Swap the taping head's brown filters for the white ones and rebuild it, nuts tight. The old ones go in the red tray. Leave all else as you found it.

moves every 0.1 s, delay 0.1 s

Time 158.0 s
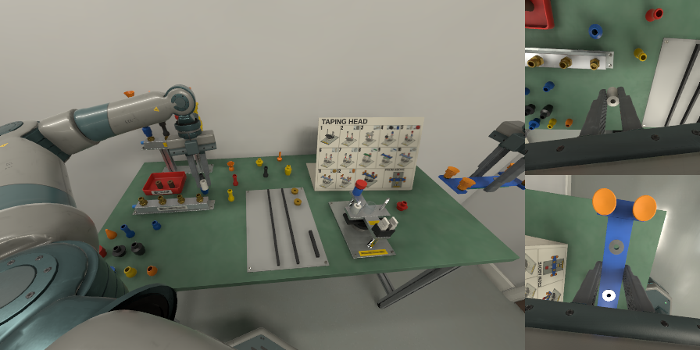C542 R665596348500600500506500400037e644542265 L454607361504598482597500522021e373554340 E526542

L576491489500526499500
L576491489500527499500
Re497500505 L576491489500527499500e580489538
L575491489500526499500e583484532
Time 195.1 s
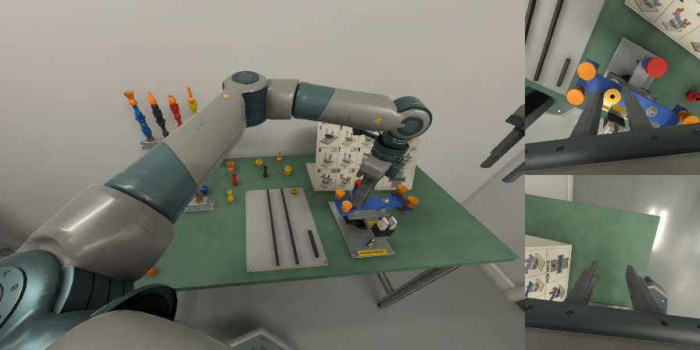C542 R666585348500600500507500400050e641536268 L573607341500600500570500572037e490535358 E526542

hold
hold
L498499499500500500493
L498499499500500500504
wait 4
L498499499500524500500
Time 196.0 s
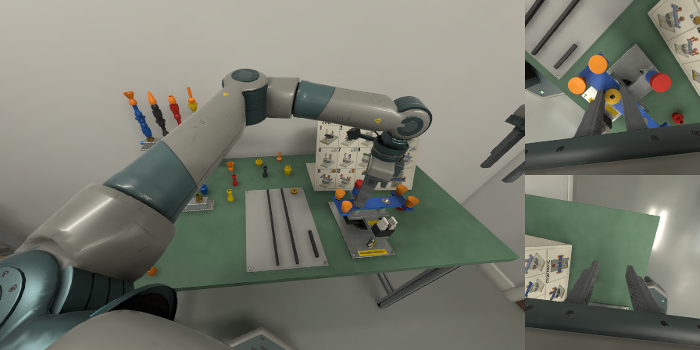C542 R666585348500600500507500400050e641536268 L573607341500600500552500586029e489534358 E526542

L498499499500548500500
L498499499500565500500
L498499499500569500500
L499499499500570500500
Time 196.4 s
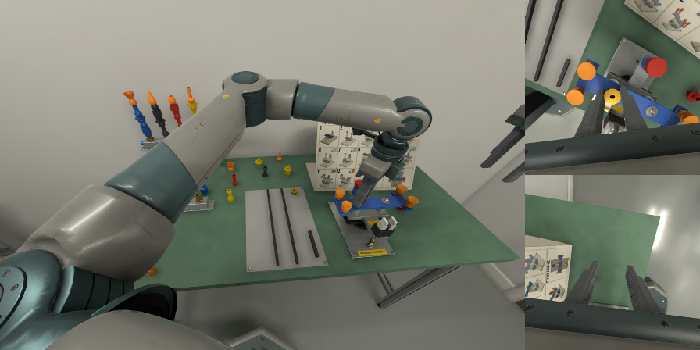C542 R666585348500600500507500400050e641536268 L573607341500600500583500556029e489536358 E526542

L499499499500571500500
L499499499500571500500
L499499499500570500500
L498499499500570500500
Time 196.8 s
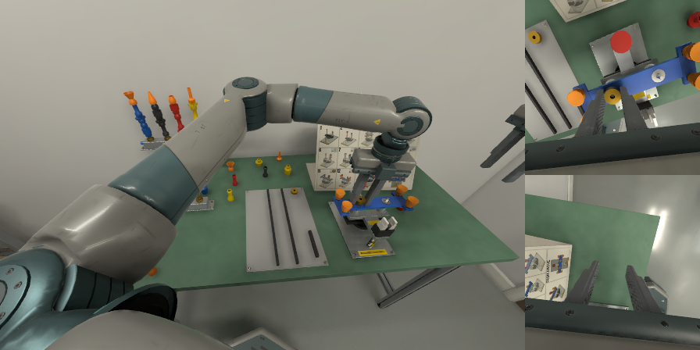C542 R666585348500600500507500400050e641536268 L573607341500600500597500474029e490539359 E526542

L498499499500570500500
L498499499500571500500
L499499499500571500500
L499499499500571500500
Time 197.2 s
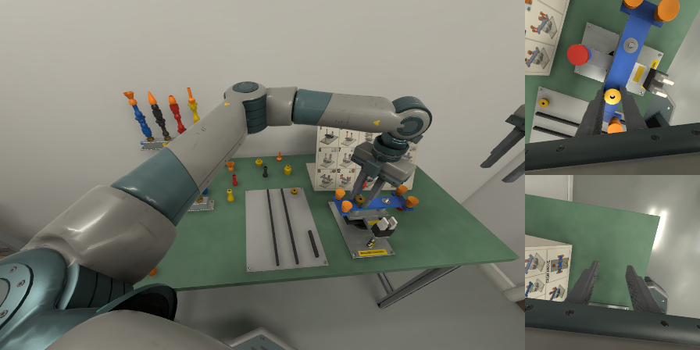C542 R666585348500600500507500400050e641536268 L573607341500600500544500410029e490541359 E526542

L499499499500570500500
L499499499500570500500
L499499499500570500500
L499499499500570500500
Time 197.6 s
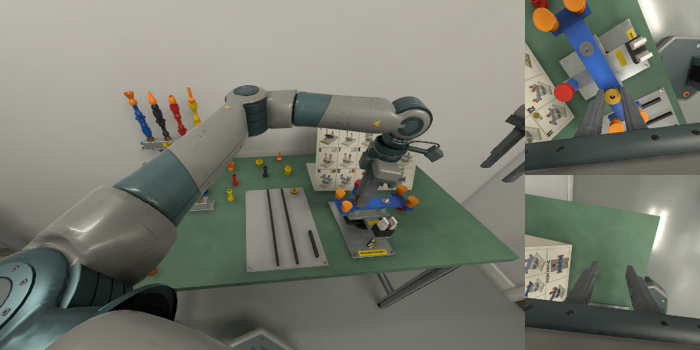C542 R666585348500600500507500400050e641536268 L573607341500600500462500408029e490543359 E526542

L499499499500570500500
L499499499500571500500
L499499499500571500500
L499499499499571500500
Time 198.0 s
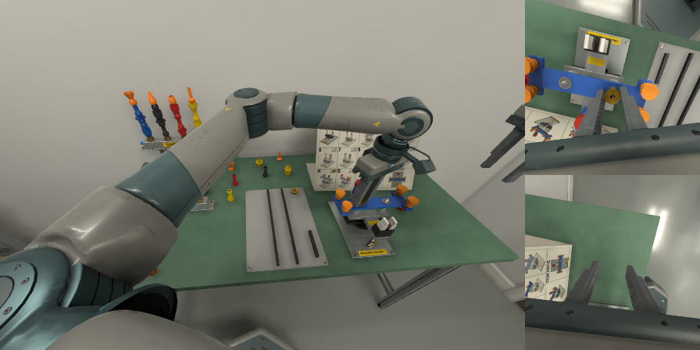C542 R667585348500600500507500400050e641536268 L573607341500600500405500468029e490544359 E526542

L498499499499570500500
L498499499500570500500
L498499499500570500500
L498499499500570500500
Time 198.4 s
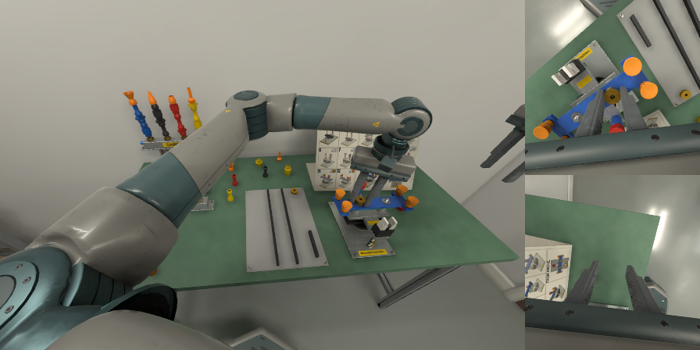C542 R666585348500600500507500400050e641536268 L573607341500600500413500550029e490545359 E526542

L499499499500570500500
L499499499500570500500
L499499499500554500500
L498499499500531500510
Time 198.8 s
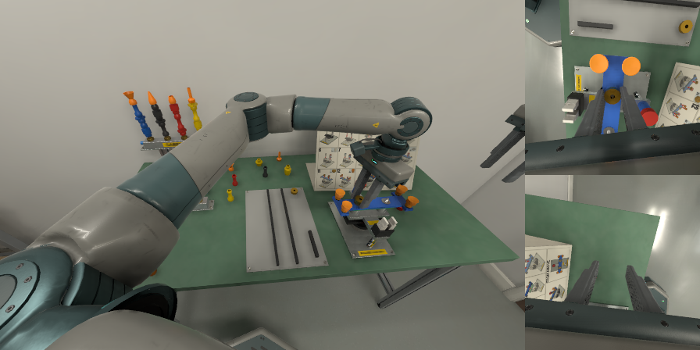C542 R666585348500600500507500400050e641536268 L573607341500600500480500598029e490546359 E526542

L498499499500511500508
hold
L498499500500483500500
L499499500500460500500
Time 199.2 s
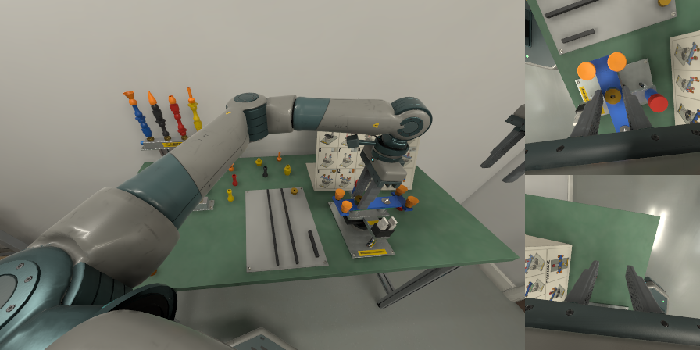C542 R666585348500600500507500400050e641536268 L573607341500600500508500600037e490547359 E526542

L499499500500440500500
L499499499500432500500e502497499
L498499499500430500500
L498499499500430500500
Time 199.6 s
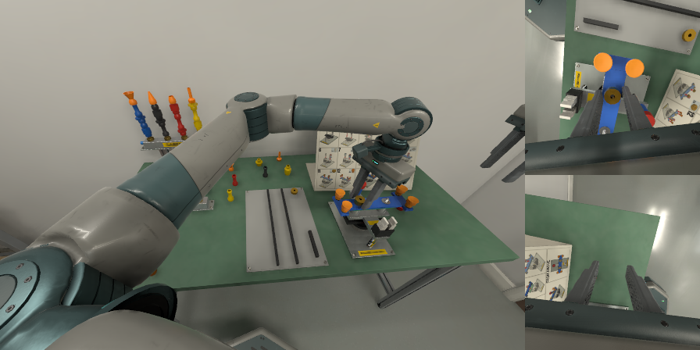C542 R666585348500600500507500400050e641536268 L573607341499600500451500587037e490546359 E526542

L499499500500429499500
L499499500500429499500
L499499500500430500500
L498499499500430500500
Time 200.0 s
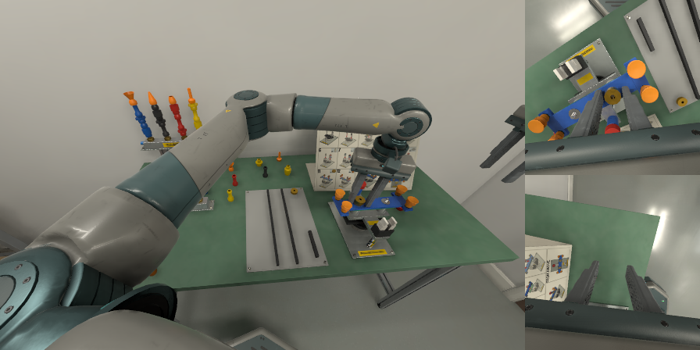C542 R666586348500600500507500400050e641536268 L573607341500600500402500520037e490545359 E526542

L498499499500430500500
L498499499500430500500
L498499499500430500500e501494499
L499499499500430500500
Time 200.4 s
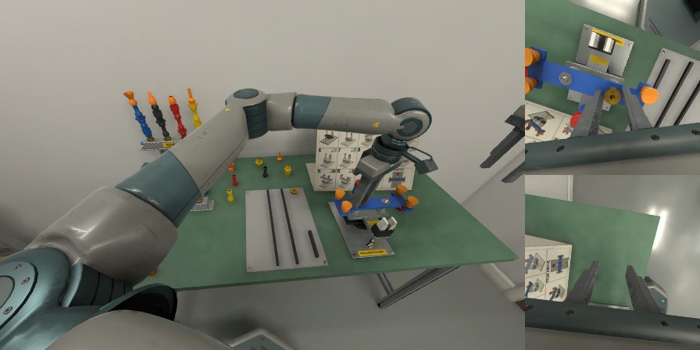C542 R666586348500600500507500400050e641536268 L573607341500600500420500440037e490544359 E526542

L499498499500429500500
L499498500500429500500
L499498500501430500500
L498499500501430500500
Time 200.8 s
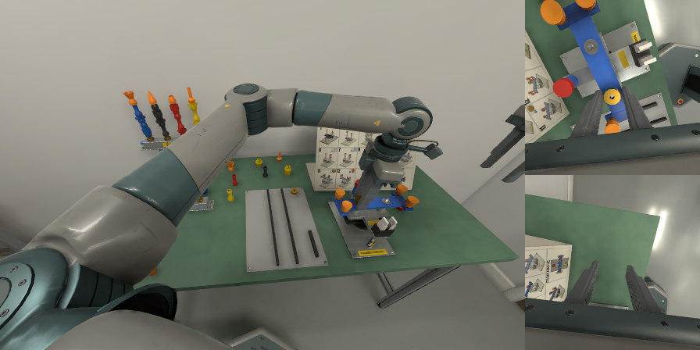C542 R666585348500600500507500400050e641536268 L573607341499600500493500400037e490541359 E526542

L498500499501430500500
L498500499500430499500
L499499499500430499500
L499498500500430500500
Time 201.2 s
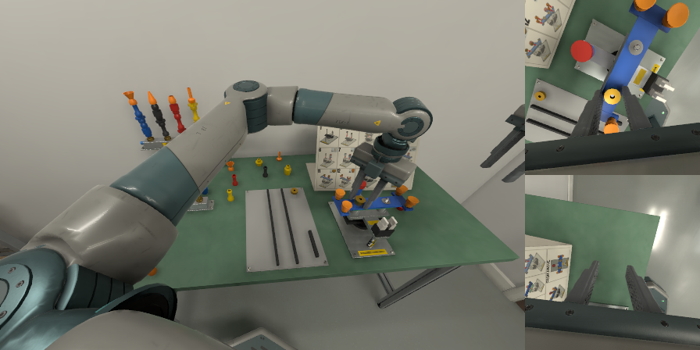C542 R666585348500600500507500400050e641536268 L573607341500600500570500429037e490540359 E526542

L499498500500429500500
L499499499500429500500
L498499499500430500500
L498499499500430500500
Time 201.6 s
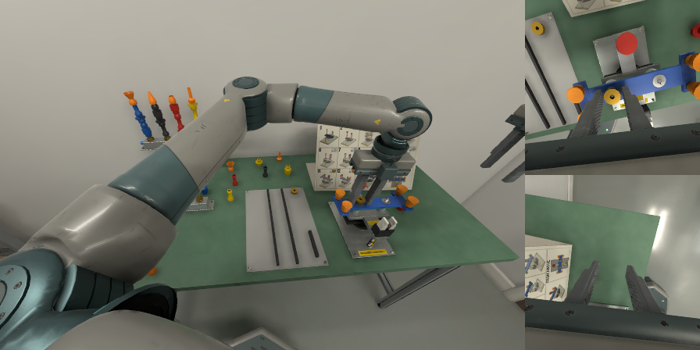C542 R666585348500600500507500400050e641536268 L573607341500600500600500506037e490538359 E526542

L498499500500430500500
L499499499500440500487
L499499499500463500500
L499499499500484500500
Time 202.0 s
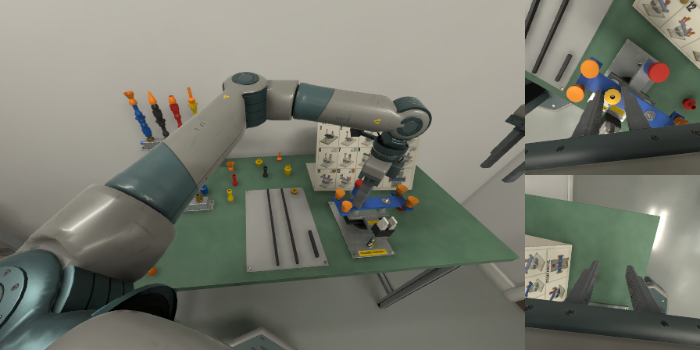C542 R666585348500600500507500400050e641536268 L573607341500600500563500577028e490535358 E526542

hold
L498499499500499500495
L498499499500500500500
hold
hold
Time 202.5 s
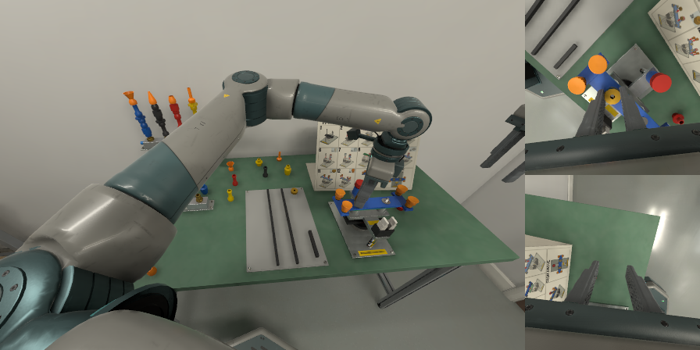C542 R666585348500600500507500400050e641536268 L573607341500600500552500586027e490535358 E526542

hold
L499499499500524500500
L499499499500547500500
L499499499500565500500
L499499499500569500500
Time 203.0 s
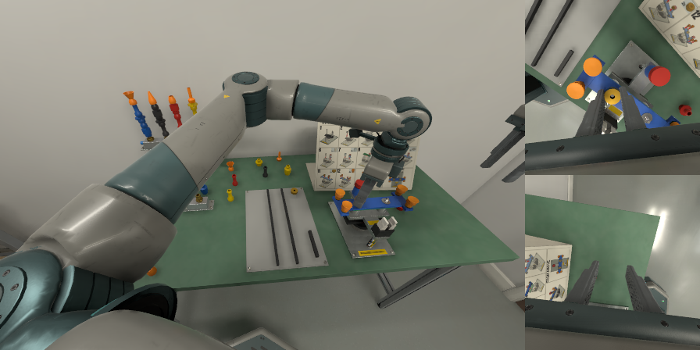C542 R666585348500600500507500400050e641536268 L573607341500600500570500571027e490536358 E526542

L498499499500570500500
L498499499500571500500
L498499499500571500500
L499499499500571500500
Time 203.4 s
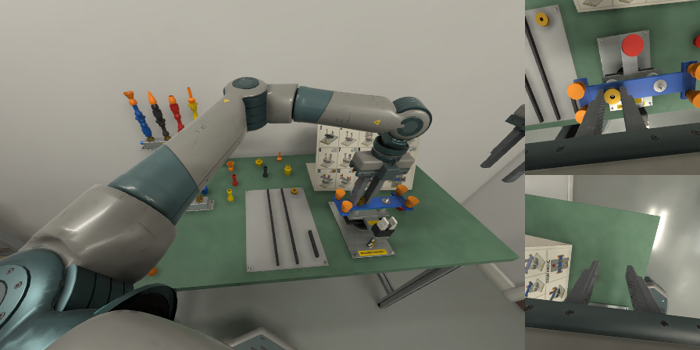C542 R666585348500600500507500400050e641536268 L573607341500600500600500495027e490539359 E526542

L499499499500570500500
L499499499500570500500
L499499499500570500500
L499499499500570500500
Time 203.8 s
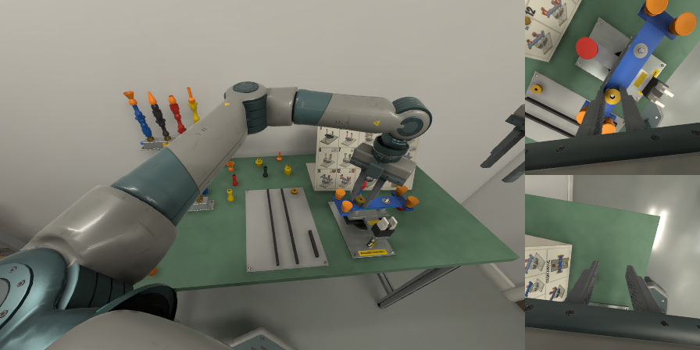C542 R666585348500600500507500400050e641536268 L573607341500600500562500422027e490541359 E526542

L499499499500570500500
L499499499500570500500
L499499499500571500500
L499499499500571500500
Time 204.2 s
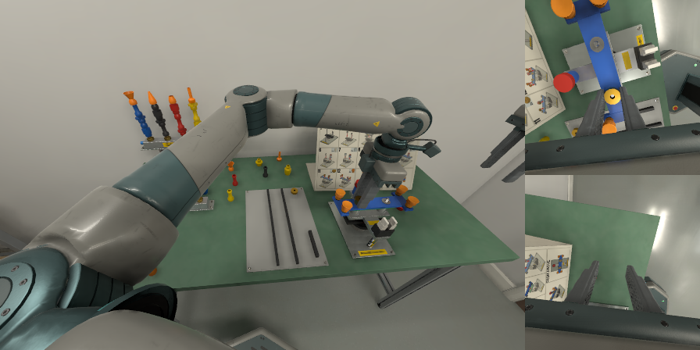C542 R667585348500600500507500400050e641536268 L573607341500600500482500402027e490543359 E526542

L499499499500571500500
L499499499500570500500
L498499499500570500500
L498499499500570500500
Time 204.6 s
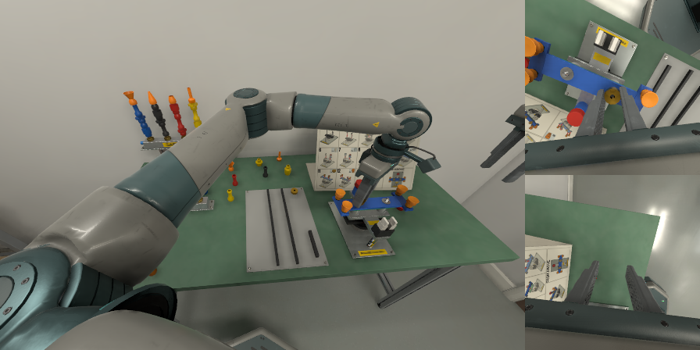C542 R667585348500600500507500400050e641536268 L573607341500600500414500449027e490544359 E526542

L498499499500570500500
L499499499500570500500
L499499499500571500500
L499499499500571500500
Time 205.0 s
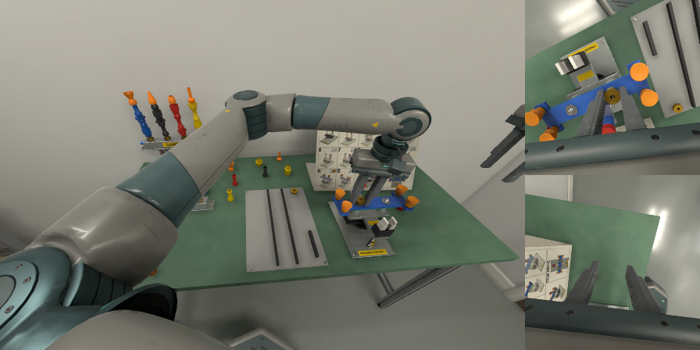C542 R666585348500600500507500400050e641536268 L573607341500600500405500530027e490545359 E526542

L499499499500571500500
L499499499500570500500
L498499499500569500500
L498499499500553500500
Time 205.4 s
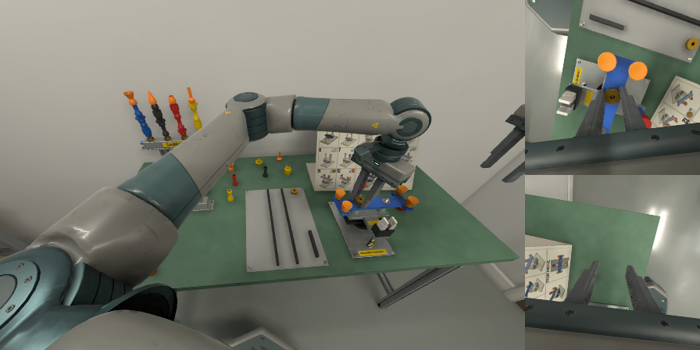C542 R666585348500600500507500400050e641536268 L573607341500600500461500592027e490546359 E526542

L498499499500531500510
hold
L498499499500502500500
L499499500500483500500
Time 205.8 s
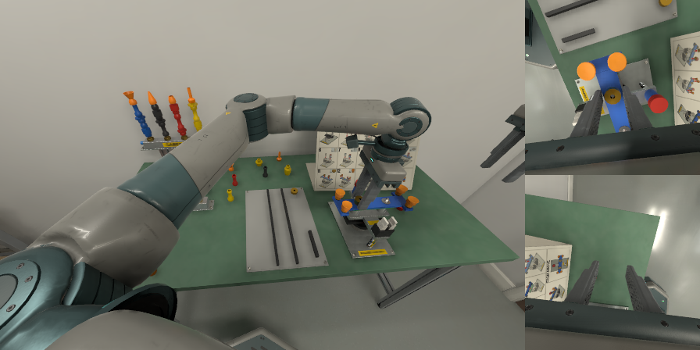C542 R666585348500600500507500400050e641536268 L573607341500600500507500600037e490547359 E526542

L499500500500460500500
L499499500500440500500
L498499499500432500500e502495499
L498499499500430500500
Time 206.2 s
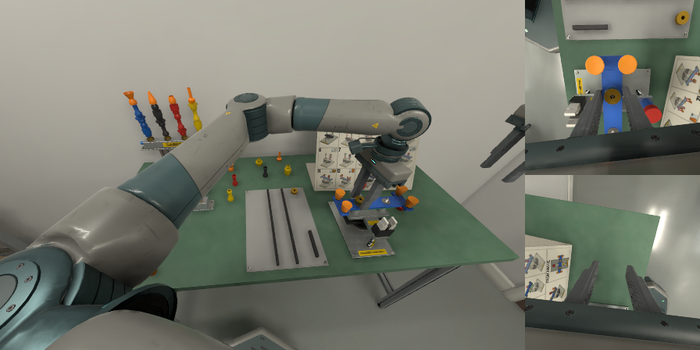C542 R666585348500600500507500400050e641536268 L573607341500600500470500595037e490547359 E526542

L498499499500430500500
L499499500500430500500
L499499500500429500500
L499499500500429500500
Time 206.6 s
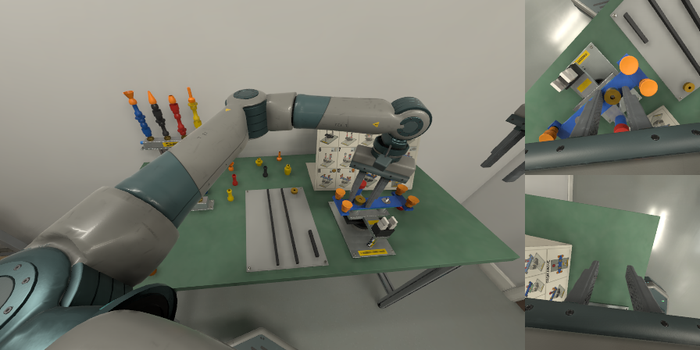C542 R666585348500600500507500400050e641536268 L573607341500600500409500541037e490544359 E526542

L498499499500430500500
L498499499500430500500
L498499499500430500500
L499499499500430500500
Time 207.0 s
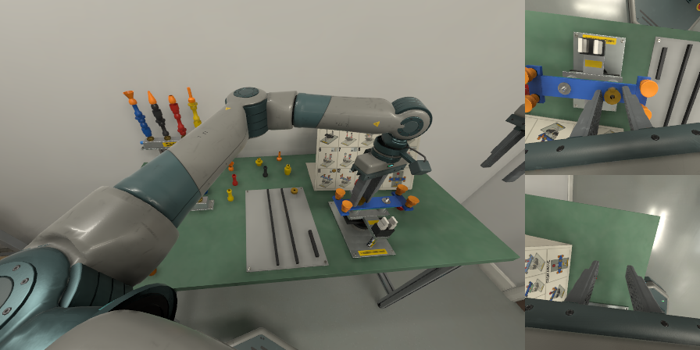C542 R666585348500600500507500400050e641536268 L573607341499600500409499458037e490543359 E526542

L499499500501430500500
L499499500501430500500
L499498500501429500500
L499498499500429499500
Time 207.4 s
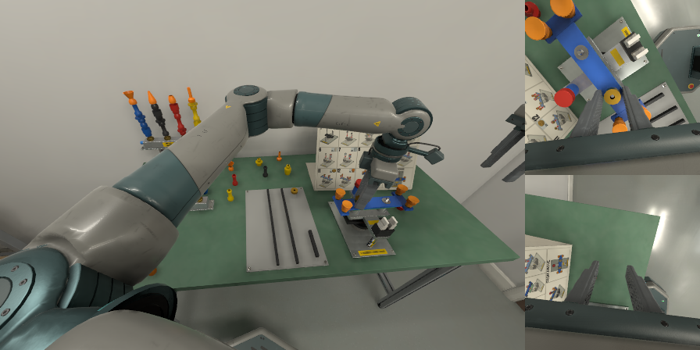C542 R666585348500600500507500400050e641536268 L573607341499600500471500404037e490542359 E526542

L498499499500430499500
L498499499500430499500
L498499499500430500500
L499499499500430500500
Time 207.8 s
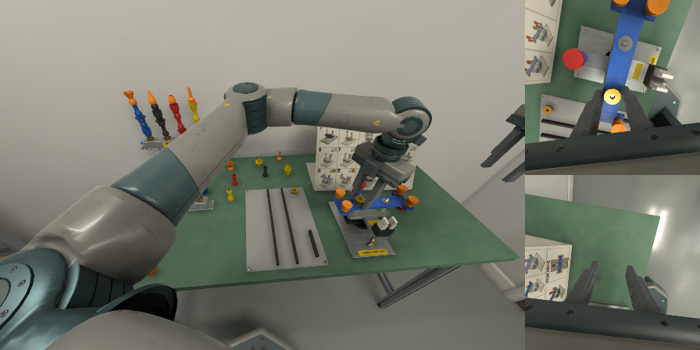C542 R666585348500600500507500400050e641536268 L573607341500600500553500415037e490541359 E526542

L499499499500430500500
L499499500500430500500
L498499500500429500500
L498499500500429500500
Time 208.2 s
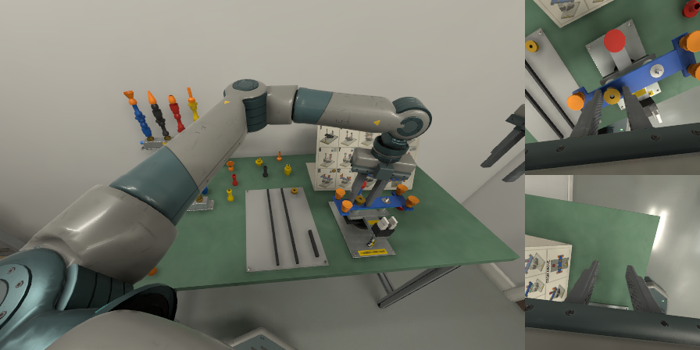C542 R666585348500600500507500400050e641536268 L573607341500600500599500484037e490539359 E526542

L498499499500430500500
L499499499500430500500e502491498
L499499499500441500487
L499498499500462500500
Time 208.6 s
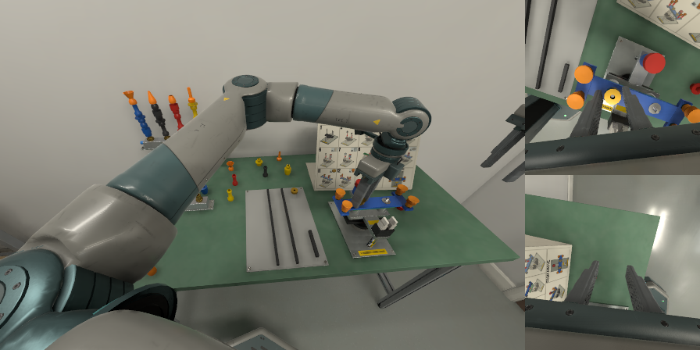C542 R666585348500600500507500400050e641536268 L573607341500600500577500564037e489537358 E526542

L498499499
hold
L498499499500500500495
hold
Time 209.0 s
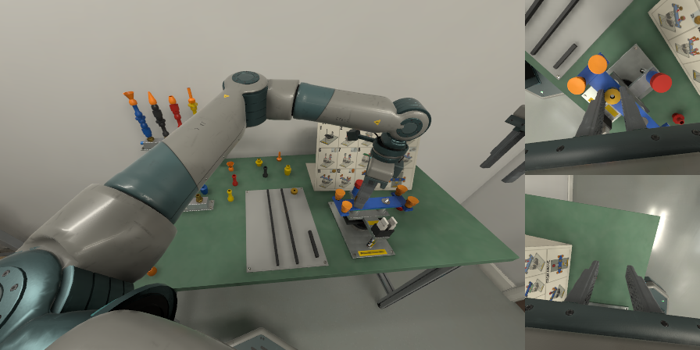C542 R666585348500600500507500400050e641536268 L573607341500600500551500586028e490535358 E526542

hold
L498499499500524500500
L498499499500547500500
L498499499500565500500
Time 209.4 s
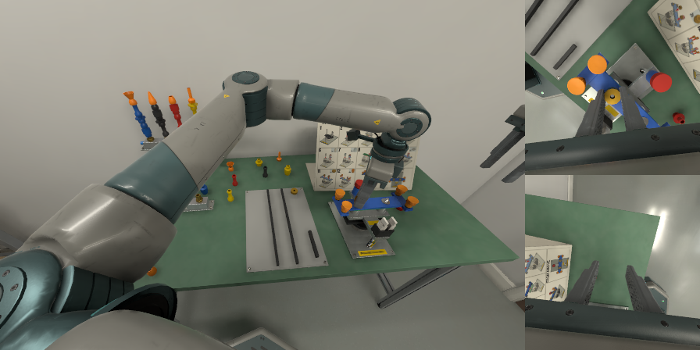C542 R666585348500600500507500400050e641536268 L573607341500600500556500583027e489535358 E526542

L498499499500569500500
L498499499500570500500
L498499499500570500500
L499499499500571500500
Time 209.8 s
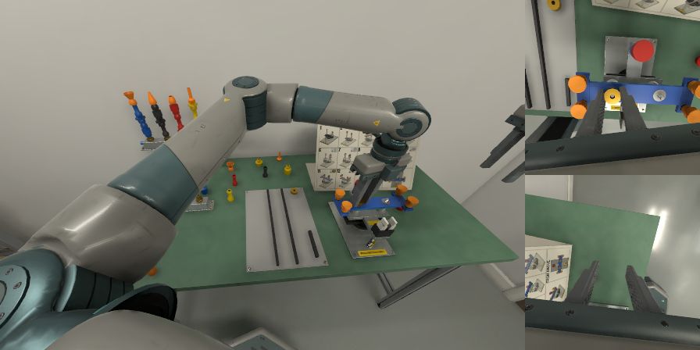C542 R666585348500600500507500400050e641536268 L573607341500600500599500517027e489538359 E526542

L499499499500571500500
L499499499500571500500
L499499499500570500500
L499499499500570500500
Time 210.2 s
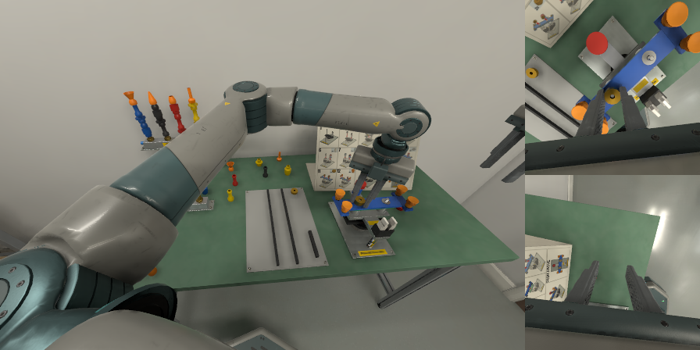C542 R666585348500600500507500400050e641536268 L573607341500600500577500436027e490540359 E526542

L499499499500570500500
L499499499500571500500
L499499499500571500500
L499499499500570500500
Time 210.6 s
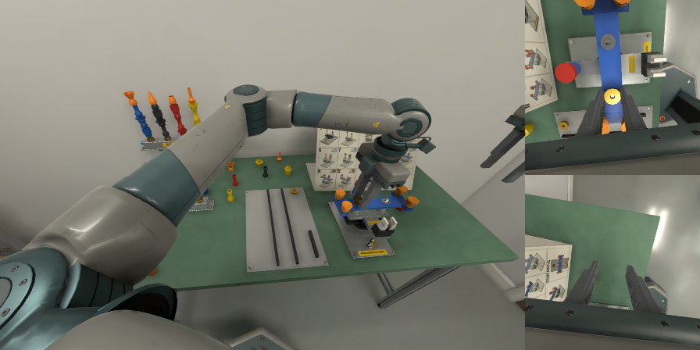C542 R667585348500600500507500400050e641536268 L573608341500600500503500400027e490542359 E526542

L499499499500570500500
L499499499500570500500
L499499499500571500500
L499499499500571500500
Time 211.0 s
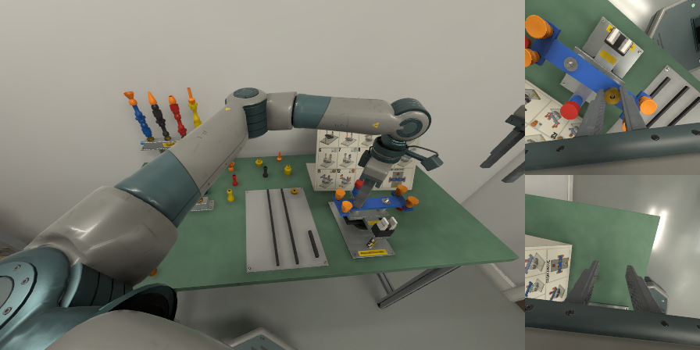C542 R666585348500600500507500400050e641536268 L573608341500600500427500432027e490544359 E526542

L499499499500570500500
L499499499500570500500
L499499499500570500500
L498499499500571500500
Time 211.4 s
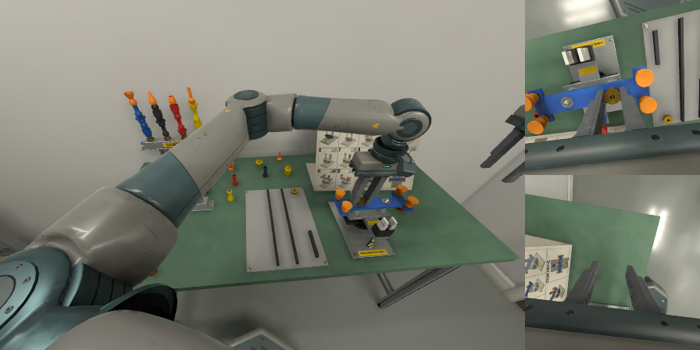C542 R666585348500600500507500400050e641536268 L573608341500600500400500510027e490545359 E526542

L498499499500571500500
L498499499500570500500
L498499499500570500500
L498499499500569500500
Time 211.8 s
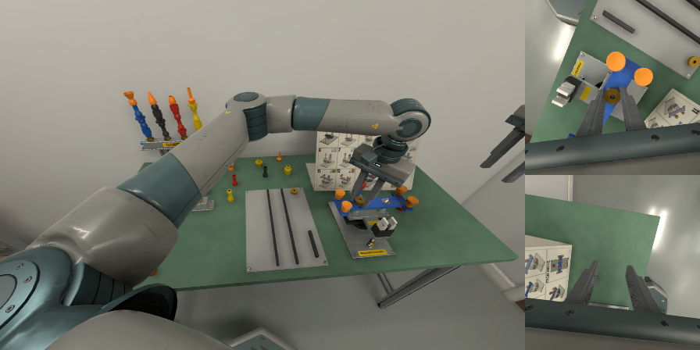C542 R666585348500600500507500400050e641536268 L573608341500600500442500582027e490546359 E526542

L498499499500554500500
L498499499500531500510
hold
hold
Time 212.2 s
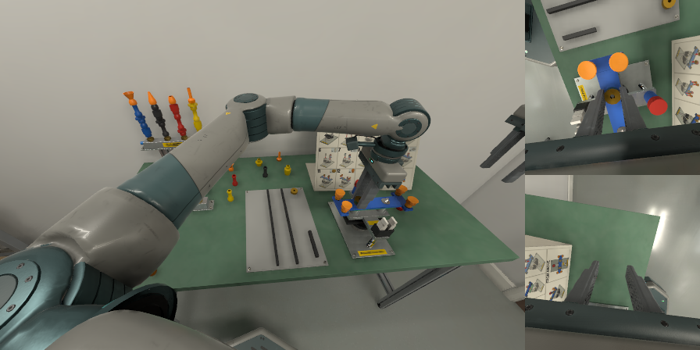C542 R666585348500600500507500400050e641536268 L573608341500600500506500600036e490547359 E526542

hold
L499499500500499500500
L499499499500483500500
L499499499500460500500
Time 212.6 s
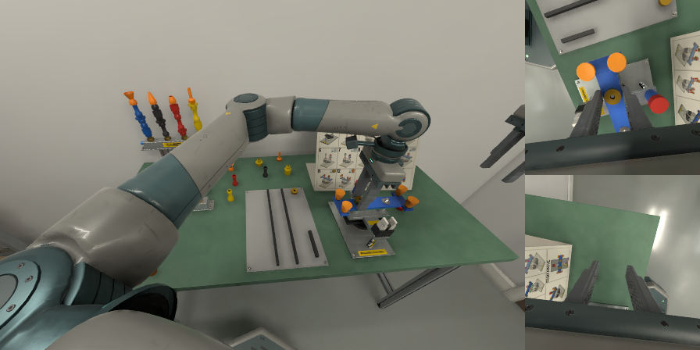C542 R666585348500600500507500400050e641536268 L573608341500600500507500600037e490547359 E526542

L499499499500440500500
L499499500500432500500
L498499500500430500500
L498499499500430500500
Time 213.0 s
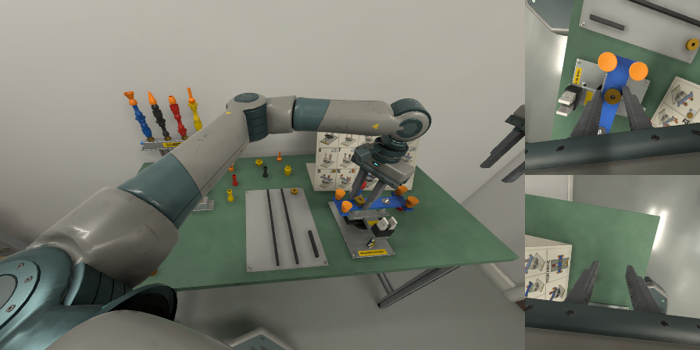C542 R666585348500600500507500400050e641536268 L573608341500600500442500581037e490547359 E526542

L498499499500430500500e502495499
L499499499500430500500
L499499500500430500500
L499499500500429500500
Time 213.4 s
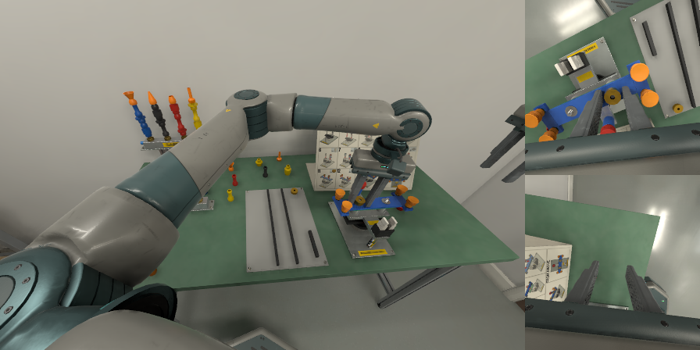C542 R666585348500600500507500400050e641536268 L573608341499600500401499510037e490545359 E526542

L498499500500429500500
L498499499500429500500
L498499499501430499500
L499499499501430499500
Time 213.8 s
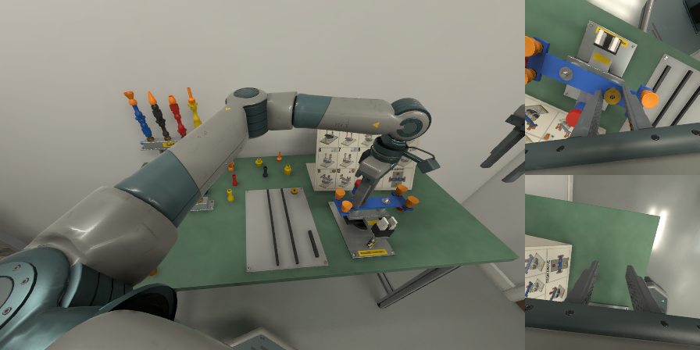C542 R666585348500600500507500400050e641536268 L573608341499600500427499431037e490544359 E526542

L499499500500430500500
L499499500500430500500
L498498500500430500500
L498498499501430500500
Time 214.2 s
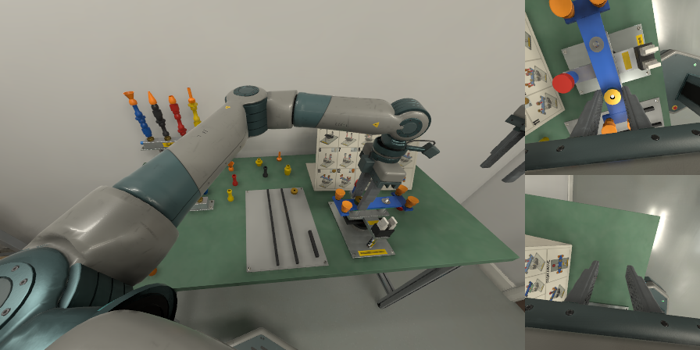C542 R666585348500600500507500400050e641536268 L573608341499600500503500400037e490543359 E526542

L498498499500430500500
L499499499500430500500
L499500499500429500500
L499500499500429500500
